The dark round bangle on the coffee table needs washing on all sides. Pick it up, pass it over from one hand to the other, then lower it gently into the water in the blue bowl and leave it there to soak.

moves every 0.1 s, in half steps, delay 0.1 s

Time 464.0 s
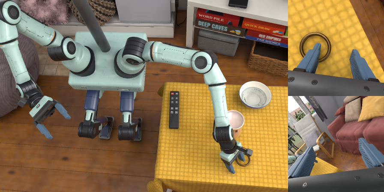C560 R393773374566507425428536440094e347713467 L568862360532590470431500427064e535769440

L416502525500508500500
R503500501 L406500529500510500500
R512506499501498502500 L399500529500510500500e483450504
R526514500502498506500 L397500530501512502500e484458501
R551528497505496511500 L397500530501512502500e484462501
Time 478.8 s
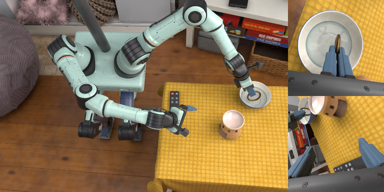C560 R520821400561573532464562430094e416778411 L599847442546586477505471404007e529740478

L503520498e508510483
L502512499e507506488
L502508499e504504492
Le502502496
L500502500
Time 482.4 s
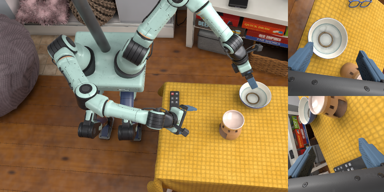C560 R520821400561572532464562430094e416778411 L593819446545586478506472404094e513727493

hold
hold
hold
hold
hold
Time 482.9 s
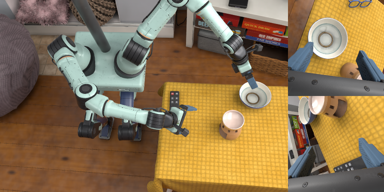C560 R520821400561572532464562430094e416778411 L593819446545586477506472404094e513727493

hold
hold
hold
hold
hold
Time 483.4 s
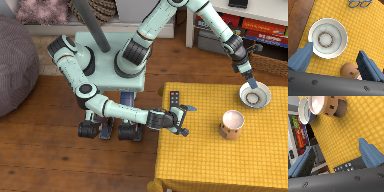C560 R520821400561572532464562430094e416778411 L593819446545586478506472404094e513727493

done
